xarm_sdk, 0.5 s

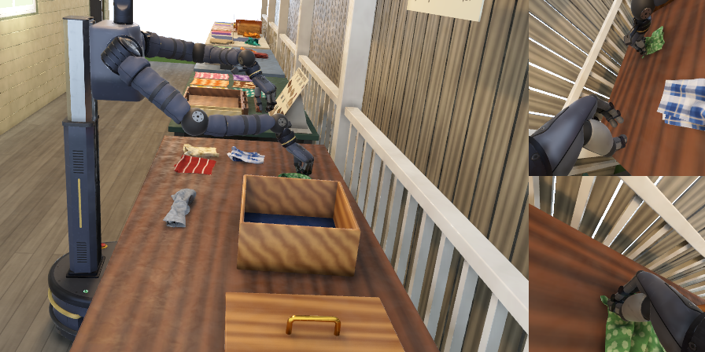R 726 -248 15, -1 1 -100, 94 -33 -2, 0, tips 16 44 125, 24 49 125, 7 46 125, -9 41 57, -21 40 52. L 615 122 187, 10 13 -99, -73 68 2, 21, tips 15 -29 124, 24 -65 126, 6 -65 125, -10 -40 66, -21 -39 59. Base. Camera 325 -2143 686, 13 93 -33, 99 -11 8
right.set_servo_cartesian([725.7, -247.9, 14.9, -179.1, -0.3, 70.8])
right.set_gripper_position(0)
right.move_thumb(16.3, 43.9, 124.7)
right.move_index(24.0, 49.3, 125.4)
right.move_middle(7.1, 46.1, 124.9)
right.move_ring(-9.4, 40.6, 57.1)
right.move_little(-21.1, 39.7, 52.0)
left.set_servo_cartesian([615.0, 122.3, 187.2, 178.8, 9.5, -133.3])
left.set_gripper_position(183)
left.move_thumb(15.3, -28.9, 124.3)
left.move_index(23.6, -64.5, 125.5)
left.move_middle(6.4, -64.5, 125.2)
left.move_ring(-10.1, -39.9, 66.1)
left.move_little(-21.5, -39.4, 59.2)
base.move(0.0, 0.0, 0.0)

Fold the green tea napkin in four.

right.set_servo_cartesian([725.1, -248.6, 19.3, -179.1, -0.5, 70.8])
right.set_gripper_position(1)
right.move_thumb(17.3, 61.1, 117.6)
right.move_index(21.1, 40.6, 122.2)
right.move_middle(5.4, 39.2, 121.1)
right.move_ring(-10.6, 42.8, 55.8)
right.move_little(-21.6, 41.8, 51.1)
left.set_servo_cartesian([616.0, 122.1, 186.5, 178.8, 9.4, -133.3])
left.set_gripper_position(187)
left.move_thumb(15.5, -28.2, 124.2)
left.move_index(23.9, -64.4, 125.4)
left.move_middle(6.1, -65.6, 124.9)
left.move_ring(-10.3, -40.0, 65.6)
left.move_little(-20.8, -39.1, 58.5)
base.move(-0.1, 0.0, 0.0)
